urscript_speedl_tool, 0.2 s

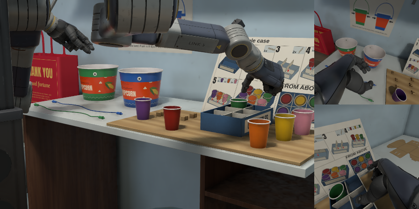R 297 189 1209, -2 73 69, 100 0 4, 59, tips 15 -4 124, 15 97 125, 6 44 74, -10 40 66, -21 39 60. L -232 88 1443, 70 71 -6, -8 0 -100, 28, tips 15 -25 124, 23 -68 126, 7 -69 125, -10 -40 66, -21 -39 59. Base. Camera 319, 0 19 98, 100 1 0

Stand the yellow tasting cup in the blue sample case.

speedl(in_tool([-0.163, 0.073, -0.128, -0.19, 0.00, 0.20]), a=5) # right
rq_move(97) # right
set_thumb([0.000, 0.000, 0.000]) # right
set_index([0.000, 0.000, 0.000]) # right
set_middle([0.000, 0.000, 0.000]) # right
set_ring([0.000, 0.000, 0.000]) # right
set_little([0.000, 0.000, 0.000]) # right
speedl(in_tool([0.000, 0.000, 0.000, 0.00, 0.00, 0.00]), a=5) # left
rq_move(181) # left
set_thumb([0.000, 0.000, 0.000]) # left
set_index([0.000, 0.000, 0.000]) # left
set_middle([0.000, 0.000, 0.000]) # left
set_ring([0.000, 0.000, 0.000]) # left
set_little([0.000, 0.000, 0.000]) # left
set_base([0.000, 0.000, 0.00])
